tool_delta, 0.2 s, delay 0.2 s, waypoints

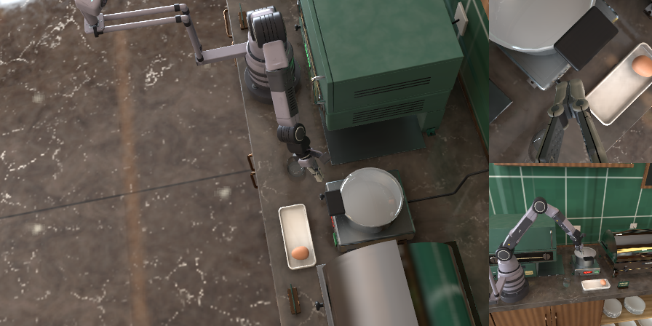R -5 1646 684, 35 89 -29, -38 -15 -91, 0. Camera 1888, -13 91 41, 99 14 0

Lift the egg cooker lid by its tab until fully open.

R478497529500500499501
